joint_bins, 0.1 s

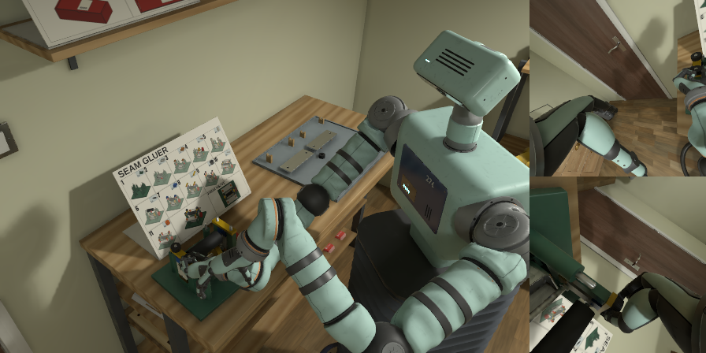R joints 53 -1 -38 53 -18 -97 35, 629 -119 150, 27 -93 -24, 96 28 0, 6, tips 13 27 103, 13 53 104, 6 38 53. L joints 64 31 -31 98 81 -128 94, 559 110 292, 0 0 -100, -100 0 0, 81, tips 13 10 103, 18 -89 104, 3 -90 105. Torso joints 311. Base. Camera 608 659 992, -18 -77 -61, -97 23 0

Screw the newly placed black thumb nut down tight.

128 128 128 128 128 128 128 0 127 119 132 126 137 132 128 128 128 128 128 128 128 128 128 128 255 128 128 128 128 128 128 128 128 128 128 128 128 128
